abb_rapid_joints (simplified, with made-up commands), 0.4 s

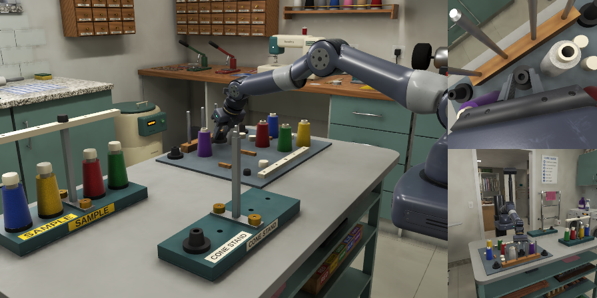R joints 8 81 24 -8 41 14, 847 -128 860, 54 -17 -83, -30 -95 0, 31. Torso joints 522. Base. Camera -34 1047 1274, 56 -77 -31, -81 -59 -1
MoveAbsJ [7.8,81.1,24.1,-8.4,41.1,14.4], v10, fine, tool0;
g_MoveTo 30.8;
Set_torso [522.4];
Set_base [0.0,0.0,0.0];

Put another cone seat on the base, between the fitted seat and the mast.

MoveAbsJ [7.8,73.7,22.7,-7.2,50.0,12.7], v300, fine, tool0;
g_MoveTo 0.0;
